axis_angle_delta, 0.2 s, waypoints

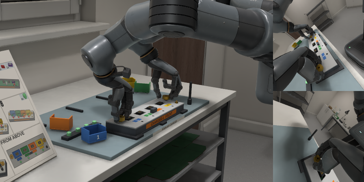R 481 -86 67, -2 1 -100, -85 -52 1, 26, tips 17 26 124, 25 68 125, 6 69 125, -13 40 65. L 490 203 66, -1 1 -100, -2 100 1, 26, tips 17 -25 123, 25 -68 125, 6 -68 124, -13 -40 66. Base. Camera -139 1297 476, 45 -85 -26, -88 -48 4

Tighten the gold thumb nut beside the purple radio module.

right position: 0.1 0.0 -0.1; rotation: -0.01 -0.07 1.00 13.1; gripper: 1.9; thumb: 0.0 0.4 0.0; index: 0.0 -0.2 0.0; middle: 0.0 -0.4 0.0; ring: 0.0 0.0 0.2
left position: 0.0 -0.1 0.0; rotation: -0.03 -0.03 1.00 13.1; gripper: 2.2; thumb: -0.1 -0.2 0.1; index: 0.0 0.4 0.0; middle: 0.0 0.3 0.1; ring: 0.0 0.0 0.1
base: 0.0 0.0 0.0
